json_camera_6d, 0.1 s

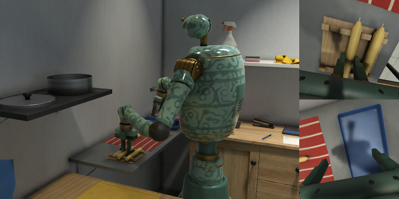R 49 85 2156, -23 91 34, 44 -21 87, 110. L -122 270 1674, -1 98 21, 90 10 -43, 20. Base. Camera 652, 0 -98 -21
{"right": {"position": [0.049, 0.085, 2.156], "rotation": [-0.868, -0.347, 0.355, 0.441, -0.211, 0.872], "gripper": 0.110}, "left": {"position": [-0.122, 0.270, 1.674], "rotation": [0.442, -0.185, 0.878, 0.897, 0.105, -0.430], "gripper": 0.020}, "base": [0.000, 0.000, 0.000]}

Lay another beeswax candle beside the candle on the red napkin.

{"right": {"position": [0.049, 0.085, 2.156], "rotation": [-0.868, -0.347, 0.355, 0.441, -0.211, 0.873], "gripper": 0.110}, "left": {"position": [-0.122, 0.270, 1.674], "rotation": [0.442, -0.185, 0.878, 0.897, 0.106, -0.429], "gripper": 0.015}, "base": [0.000, 0.000, 0.000]}
